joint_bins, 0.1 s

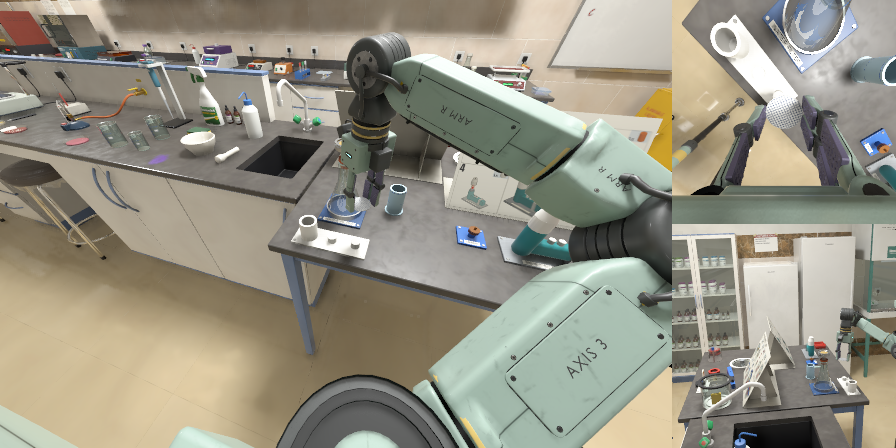R joints 49 113 -64 108 -62 101 17, 631 93 152, 7 4 -100, 78 -63 3, 45. Torso joints 612. Base. Camera 235 25 447, 70 22 -68, 30 -95 0

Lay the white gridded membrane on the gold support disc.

128 135 132 120 131 129 138 83 128 128 128 128
